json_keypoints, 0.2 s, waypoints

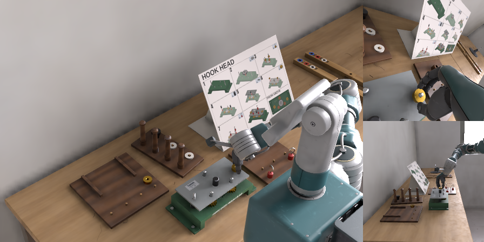R 433 -238 99, 0 0 -100, 61 -79 0, 24, tips 8 27 123, 25 64 125, 5 68 125, -10 42 56, -22 41 51. Base. Camera -321 701 1300, 56 -51 -65, -66 -75 2
{"arm": {"points": [433.0, -238.1, 219.4, 419.9, -220.0, 99.5, 447.1, -255.2, 99.4], "thumb": [8.5, 26.6, 123.5], "index": [25.4, 64.3, 125.1], "middle": [5.3, 67.7, 125.3], "ring": [-10.0, 41.5, 56.3], "little": [-21.6, 41.4, 50.8]}, "base": [0.0, 0.0, 0.000]}

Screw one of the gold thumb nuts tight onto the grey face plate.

{"arm": {"points": [435.3, -233.9, 237.1, 417.7, -211.7, 117.1, 452.9, -255.6, 117.1], "thumb": [11.0, 19.1, 123.9], "index": [25.4, 73.2, 125.1], "middle": [5.3, 75.6, 125.3], "ring": [-10.0, 41.0, 59.3], "little": [-21.1, 39.9, 52.9]}, "base": [0.1, 0.1, 0.000]}
